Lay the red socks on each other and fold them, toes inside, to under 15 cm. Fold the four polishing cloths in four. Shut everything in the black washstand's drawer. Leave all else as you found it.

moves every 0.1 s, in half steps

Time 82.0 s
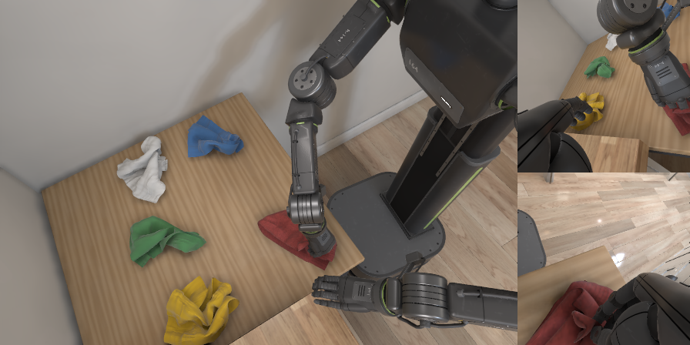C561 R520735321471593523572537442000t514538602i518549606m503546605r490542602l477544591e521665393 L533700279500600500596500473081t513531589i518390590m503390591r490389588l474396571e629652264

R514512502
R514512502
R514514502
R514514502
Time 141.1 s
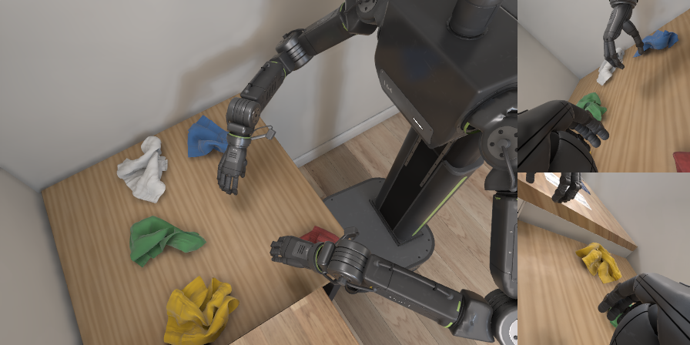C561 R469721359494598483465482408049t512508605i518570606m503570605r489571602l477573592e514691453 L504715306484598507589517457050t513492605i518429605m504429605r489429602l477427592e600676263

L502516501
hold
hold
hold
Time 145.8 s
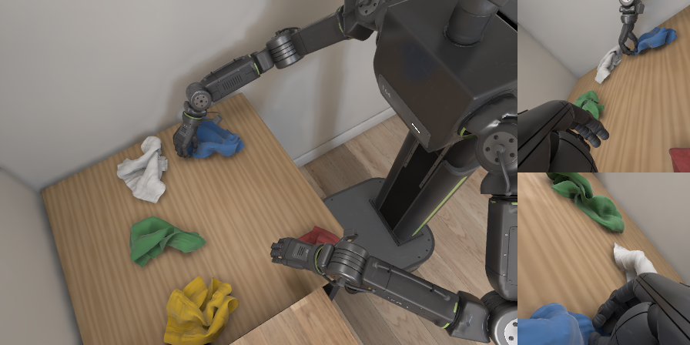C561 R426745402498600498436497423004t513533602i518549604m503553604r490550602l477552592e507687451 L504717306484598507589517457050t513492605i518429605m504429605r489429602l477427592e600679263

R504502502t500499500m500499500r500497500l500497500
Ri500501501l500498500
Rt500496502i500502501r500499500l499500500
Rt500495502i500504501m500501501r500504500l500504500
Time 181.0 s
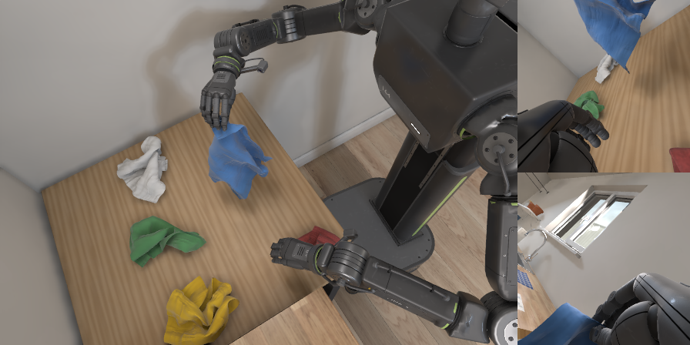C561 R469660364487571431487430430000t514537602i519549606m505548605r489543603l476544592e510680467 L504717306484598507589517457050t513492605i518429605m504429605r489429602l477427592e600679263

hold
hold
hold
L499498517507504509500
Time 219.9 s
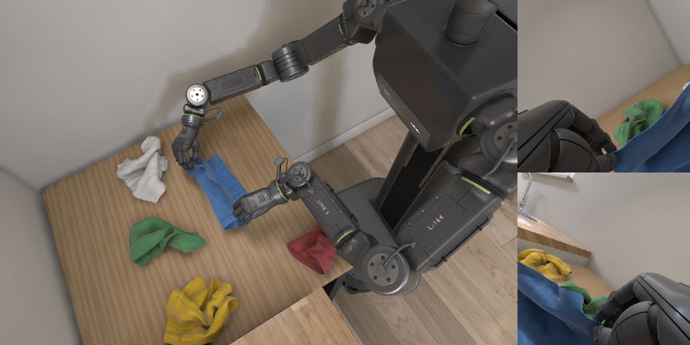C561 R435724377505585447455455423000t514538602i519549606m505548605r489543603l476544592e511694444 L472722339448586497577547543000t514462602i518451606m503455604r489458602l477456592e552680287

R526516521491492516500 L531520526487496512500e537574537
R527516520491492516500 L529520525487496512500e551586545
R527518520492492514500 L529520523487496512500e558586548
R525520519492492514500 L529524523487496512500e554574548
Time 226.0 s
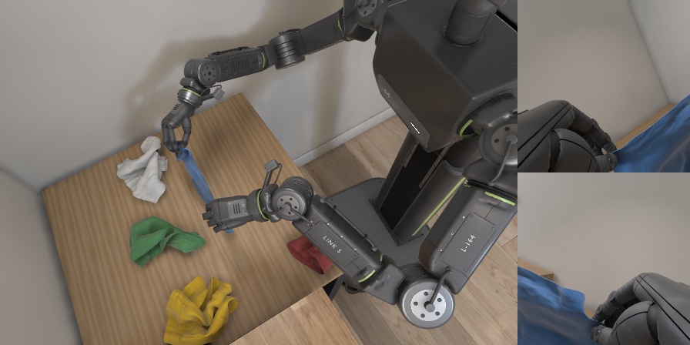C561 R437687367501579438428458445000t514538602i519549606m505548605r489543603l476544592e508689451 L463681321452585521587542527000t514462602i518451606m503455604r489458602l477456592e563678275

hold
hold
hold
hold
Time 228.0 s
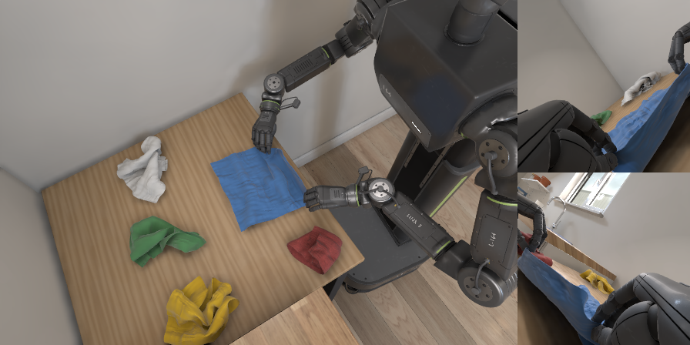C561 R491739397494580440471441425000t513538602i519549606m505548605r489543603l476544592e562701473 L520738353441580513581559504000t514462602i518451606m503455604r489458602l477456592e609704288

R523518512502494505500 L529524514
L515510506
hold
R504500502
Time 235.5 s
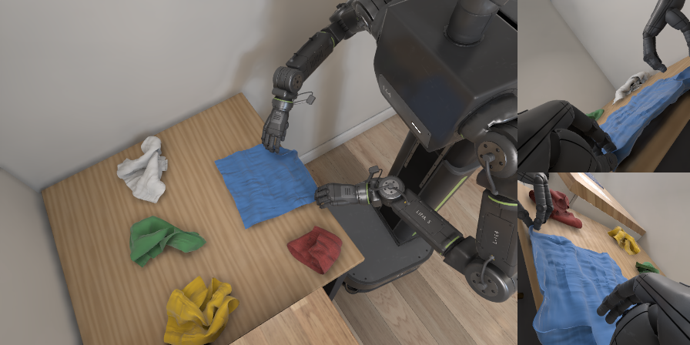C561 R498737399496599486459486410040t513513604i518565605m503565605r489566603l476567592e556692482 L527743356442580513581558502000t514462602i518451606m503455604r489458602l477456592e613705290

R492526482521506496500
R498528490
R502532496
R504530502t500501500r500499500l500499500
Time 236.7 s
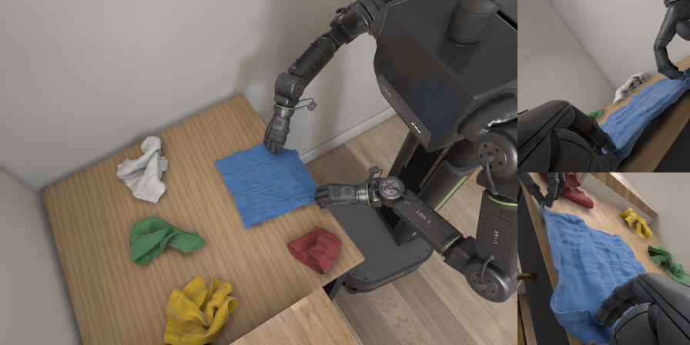C561 R500744402498600495456495410023t513524603i518558605m503561605r489558603l477560592e557694481 L527743356442580513581558502000t514462602i518451606m503455604r489458602l477456592e613705290

Rm500501500
hold
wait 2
R504496502497500501500t500502500i500501500r500496499l500497500
R503494503495500502500t501509499i500497500m500498500r500495499l500495500
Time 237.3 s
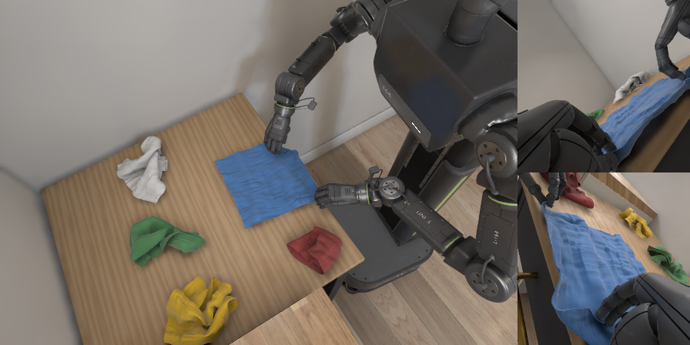C561 R500743403498600495456495410031t512517605i518561605m503562605r489561602l477563592e557693482 L527743356442580513581558502000t514462602i518451606m503455604r489458602l477456592e613705290

R503492503494500504500t500503500i500499500r500497500l500499500
R503492503494500504500t500505500i500496500m500496500r500495500l500495500
R503492503494500504500t500503500i500497500m500496500
R505492504492500503500i500494500m500496500r500495500
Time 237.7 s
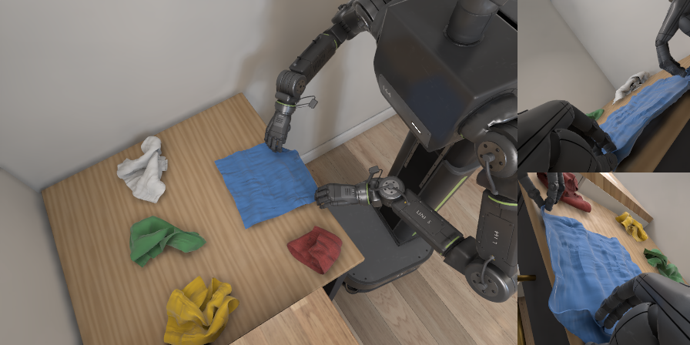C561 R500742403496600492457491410022t513523604i518558605m503558605r489555602l477558592e559692483 L527743356442580513581558502000t514462602i518451606m503455604r489458602l477456592e613705290

R504492506492500503500t500504500i500496500m500496500r500496500l500495500
R504492506492500503500i500496500m500496500
Rt500503500i500496500m500496500
Ri500499500m500499500r500498500l500498500
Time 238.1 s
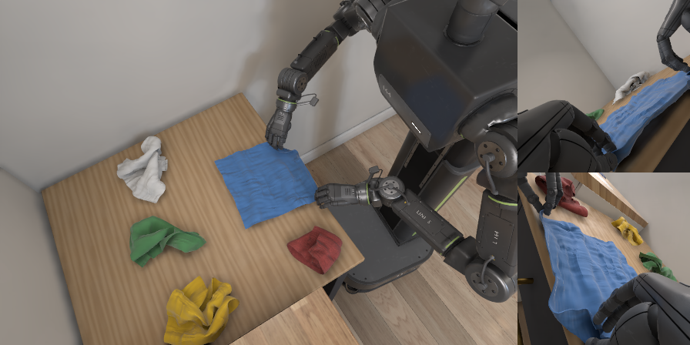C561 R501741404494599488457486411013t513527604i518553605m503553605r489552602l477553592e560690485 L527743356442580513581558502000t514462602i518451606m503455604r489458602l477456592e613705290

Rt501513496i500494498m500497499r500497500l500497500
Rt500502500i500497500m500496500r500498500l500499500
Rt500505499i500498500m500498500r500497500l500498500
Rt499495502i500502501m500500501r501500500l500501500
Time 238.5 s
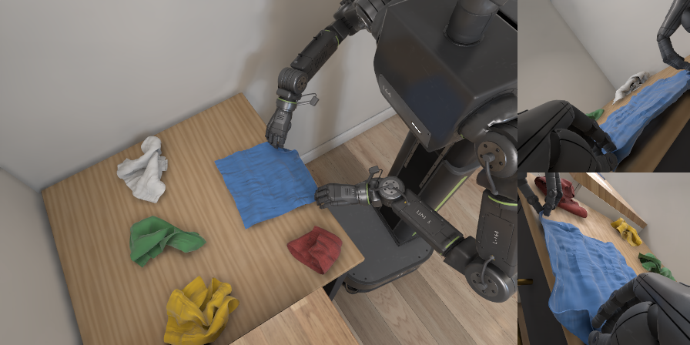C561 R501741404494599487457486411004t513533603i518549605m503550605r489549602l477551592e560690485 L527743356442580513581558502000t514462602i518451606m503455604r489458602l477456592e613705290

Rt500501500i500499500m500499500r500498500l500498500
Rt501510497i500495499m500497499r500497500l500496500
R503498499t500500501i500497500m500497500r500499500l500499500
Rt500506498i500498499m500498499r500497500l500497500
Rt499494502i500501501m500499501r500501500l500501500
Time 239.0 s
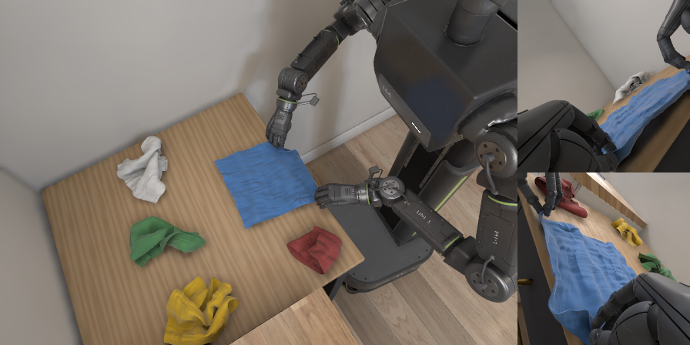C561 R501741404494599487457486411000t513536603i518547604m503547604r489546602l477548592e560690485 L527743356442580513581558502000t514462602i518451606m503455604r489458602l477456592e613705290

Ri500500501
R502498501t500500502i500498501m500496501r500495500l500494500
Ri500495500m500495500r500495500l500494500
Rt500505500i500494500m500494500r500494500l501494500
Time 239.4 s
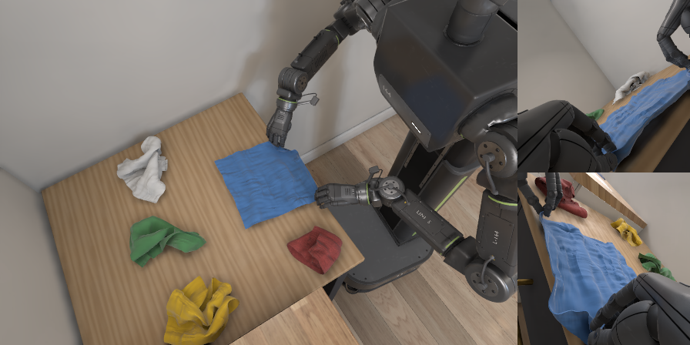C561 R501741404494599487457486411000t513535605i518545606m503544606r489542602l476543592e560689485 L527743356442580513581558502000t514462602i518451606m503455604r489458602l477456592e613705290

Rt500507499i500494499m500494499r500495500l501496499
Ri500494499m500495500
Rt501507498i500496499m500498499
Rt502520492i499489495m501494497l500499500
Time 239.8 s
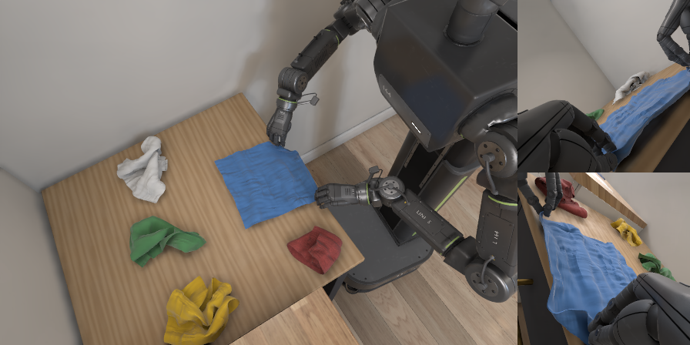C561 R501741404494599487457486411000t512535606i518542606m503540606r489539603l477540591e560689485 L527743356442580513581558502000t514462602i518451606m503455604r489458602l477456592e613705290

Rt504534484i497482492m501490495
Rt506540476i496478488m502488493
Rm501488493
hold
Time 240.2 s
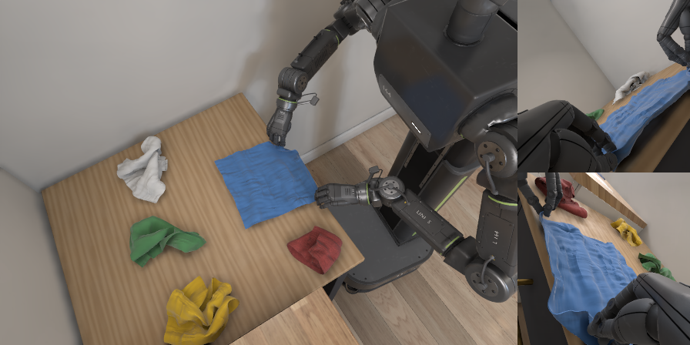C561 R501741404494599487457486411000t512545603i519541605m503539605r489538602l477540592e560689485 L527743356442580513581558502000t514462602i518451606m503455604r489458602l477456592e613705290

hold
R502490501t507531480i496480489m502490494
R503484503t504520489i497486493m501493496r500501500l500501500
R504478506t502498499i499499498m500504499r500506499l499506500
R506476507t501492502i499501500m501503500r500504500l500504500
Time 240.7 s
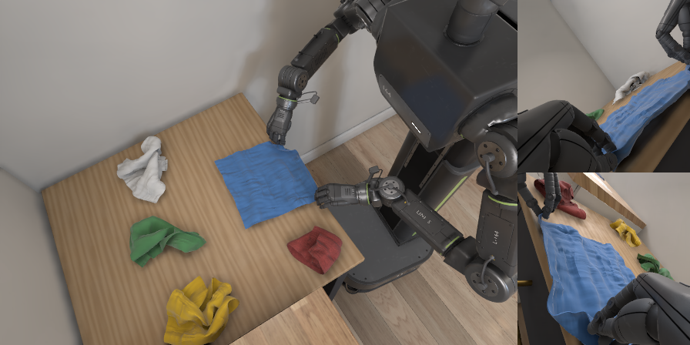C561 R501739404494599487457486411000t511546602i519541605m502538605r489540602l477541592e560688486 L527743356442580513581558502000t514462602i518451606m503455604r489458602l477456592e613705290

R505480509497500503500t501485502i499506500m501508500r500506499l500507500
R504486510491500505500t501489503i500502501m501504501r500503500l500503500
R506490511489500506500t501484503i500507501m500508501r500508500l500506500
R505490513486500507500t500487503i500503501m500506502r500503501l500503500
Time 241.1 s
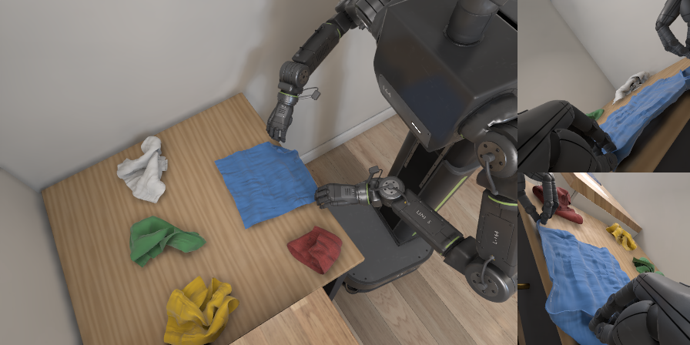C561 R502736406492598484457482411000t512544601i519545606m503541604r489546602l476547592e562685489 L527743356442580513581558502000t514462602i518451606m503455604r489458602l477456592e613705290

R505490513486500507500t500482503i500509501m500511502r500507500l500507500
R505490515486500507500t499492501i500502500m500504501r500501500l500501500
R505492513487500505500t500492500i499506500m500506500r500506500l500506500
R505492513487500505500t501498501i499501499m500502500r500502500l500502500
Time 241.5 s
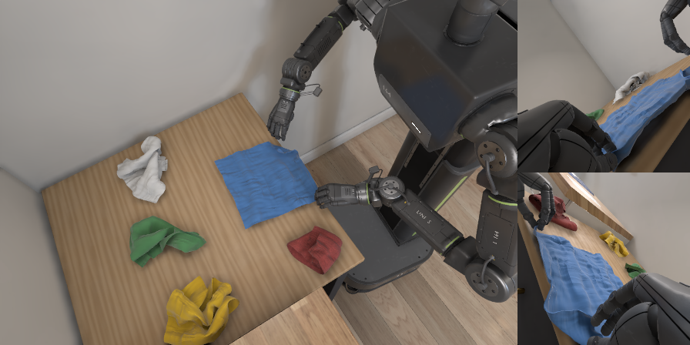C561 R502735408489597477458474413010t512528604i519551606m503550606r489551602l476552592e563680492 L527743356442580513581558502000t514462602i518451606m503455604r489458602l477456592e613705290

R504492512486500507500t501493500i499506499m500507499r500507500l500508500
R504492512486500507500t500489501i500510500m500511500r500509500l500510500
R502494510i500511500m500511500r500510500l500511500
Rt500493500
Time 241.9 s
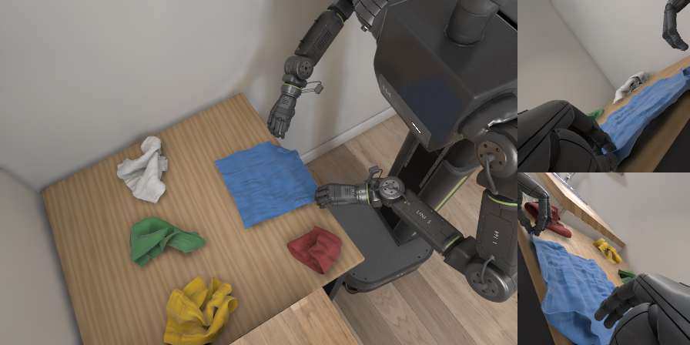C561 R502734410485594470459466415030t512518605i518560606m503561605r489560602l476563592e562674495 L527743356442580513581558502000t514462602i518451606m503455604r489458602l477456592e613705290

hold
hold
hold
hold
R498502484509502495500t500501500i500499500r500499500l501498500
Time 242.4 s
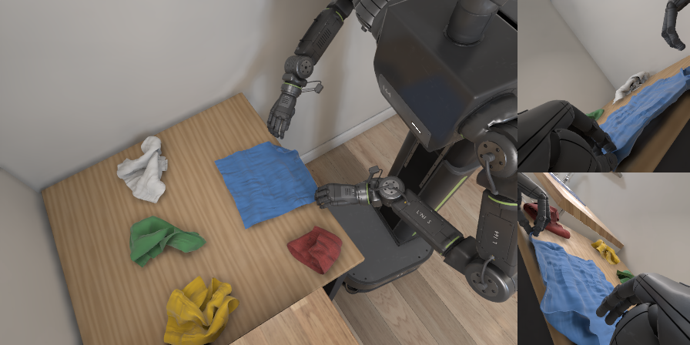C561 R502734410485594469459466415036t513516604i518564605m503564605r489563602l476566592e562674496 L527743356442580513581558502000t514462602i518451606m503455604r489458602l477456592e613705290

R491506468520504489500t500503500i500497500m500497500r500497500l501497500
R485506457528508485500t500505500m500498500
R483508452532510485500t501513498i500494499m500496499r500496500l500496500
R481506451532510485500t500502500i500497500m500497500
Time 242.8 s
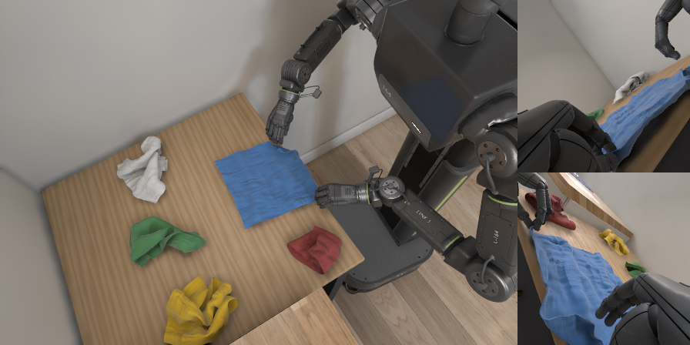C561 R501735405491598481455479413028t513521604i518560605m503562605r489560602l477563592e562685489 L528743356442580513581558502000t514462602i518451606m503455604r489458602l477456592e613705290

R480508453530510484500t500507498i500495499m500497499
R486512466524508488500t499496501i500500501m500499500
R491520479516506492500t500501500i500499500
R498524490510504496500t500505499i500498499m500499500
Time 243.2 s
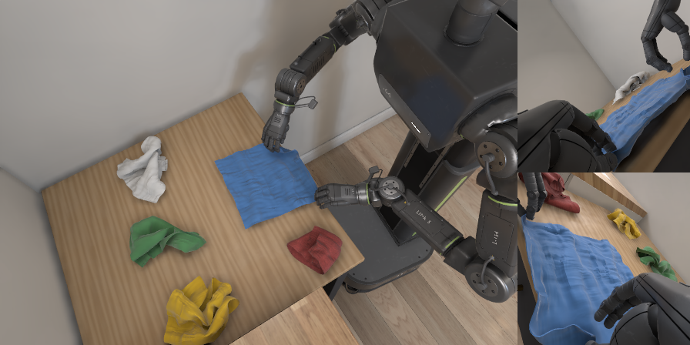C561 R499737400497600494451494413022t513524604i518557605m503559605r489559602l477561592e556695480 L527743356442580513581558502000t514462602i518451606m503455604r489458602l477456592e613705290

R502528496508502497500t500498501i499500500l500499500
R503530499505502498500i500501500
R503528499505502498500t500495501
R503520499
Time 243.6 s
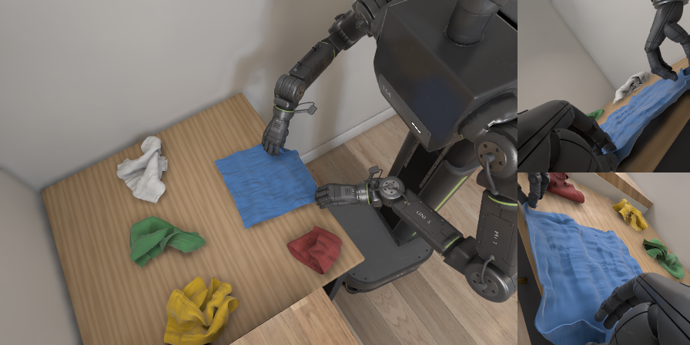C561 R499742399499600499449499414023t512522605i518557605m503558605r489559602l477560592e556697478 L527743356442580513581558502000t514462602i518451606m503455604r489458602l477456592e613705290

hold
R500504500
Rt500502500i500498500m500498500r500497500l500498500
Rt500504499i500499500m500500501
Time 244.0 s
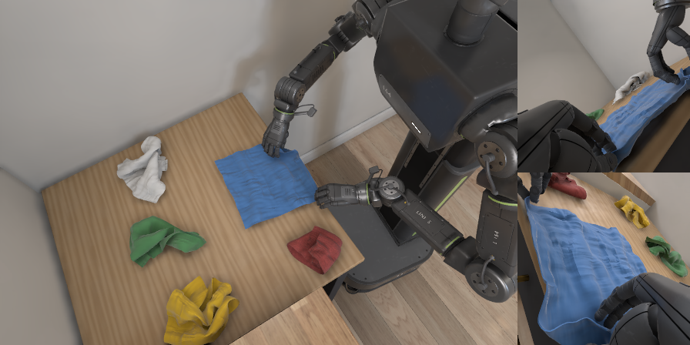C561 R499744399500600500449500414024t513521604i518557605m503558605r489558602l477559592e556698477 L527743356442580513581558502000t514462602i518451606m503455604r489458602l477456592e613705290

Rt501512497i500495499m500498500
Rt500502500i500499500m500501500
Rt501507498i500496499m500498499r500498500l500498500
Rt499496502i500501501m500498501
Rt500502500i500499500m500499500
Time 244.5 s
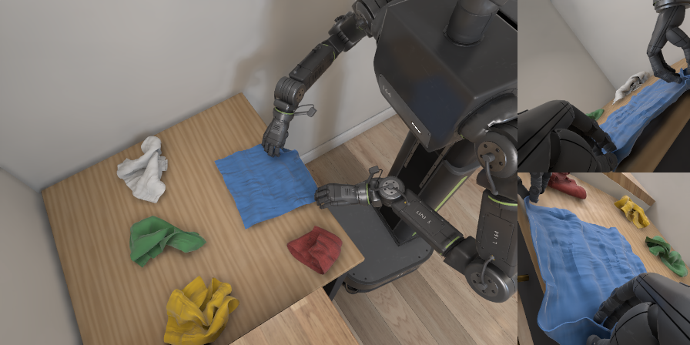C561 R498744399500600500449500414013t513529603i518553605m503556605r489555602l477557592e556698477 L527743356442580513581558502000t514462602i518451606m503455604r489458602l477456592e613705290

Rt501512496i500494498m500496499
Rt500500501i500497501m500496500r500498500l500497500
Rt500501500i500499500m500498500
Rt499492503i500503502
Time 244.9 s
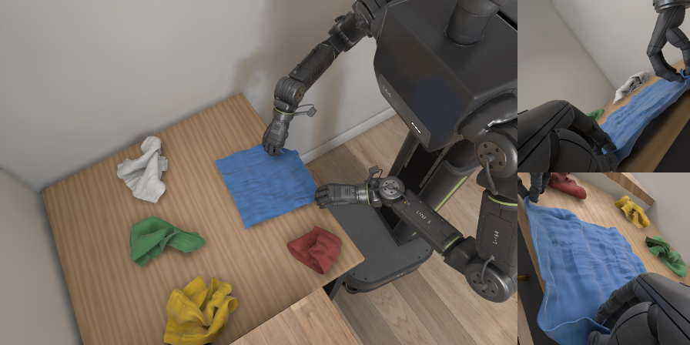C561 R499744399500600500449500414008t513531603i518551605m503552605r489553602l477554592e556698477 L527743356442580513581558502000t514462602i518451606m503455604r489458602l477456592e613705290

Ri500501500m500499500
Rt500498501i500498500m500498500r500498500l500498500
Rt500503499m500499500r500497500l500497500
Rt501511496i500494498m500498499r500496500l500497500
Rt500503500i500497500m500496500
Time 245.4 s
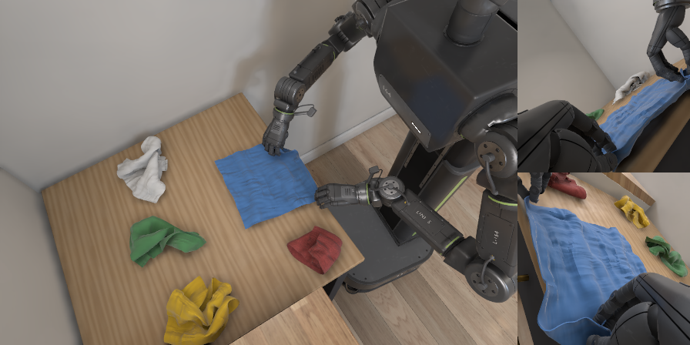C561 R499744399500600500449500414006t513531604i518549605m503551605r489550602l476551592e556698477 L527743356442580513581558502000t514462602i518451606m503455604r489458602l477456592e613705290

Rt501509497i500496498m500498499r500496500l500498500
Rt502518492i499491496m500495498l500497500
Rt504530482i499483492m501492496r500497500l500496500
hold
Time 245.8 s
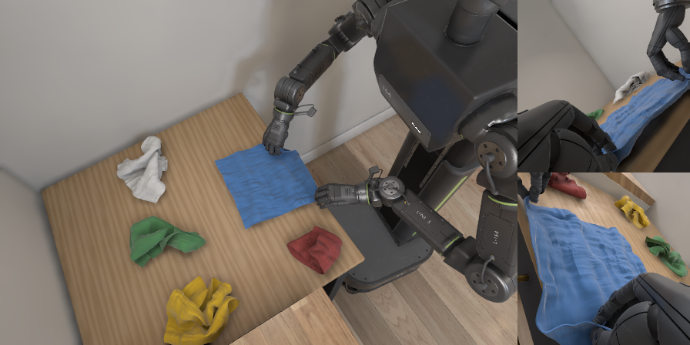C561 R499744399500600500449500414000t513538602i517547604m503548604r489546602l476548592e556698477 L527743356442580513581558502000t514462602i518451606m503455604r489458602l477456592e613705290

hold
Rm500493497r500499500
Rt505525484i501482492m500492497
hold
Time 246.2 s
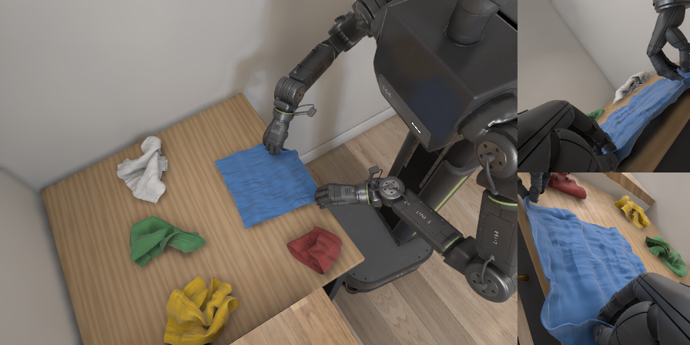C561 R499744399500600500449500414000t514540601i518548605m504547604r489545602l476546592e556698477 L527743356442580513581558502000t514462602i518451606m503455604r489458602l477456592e613705290

Rr500499500l501499500
Rt503525484i497482491r500498500
Rm500492497
Rl500499500
Ri497481491
Rt503525483m500492496l500499500
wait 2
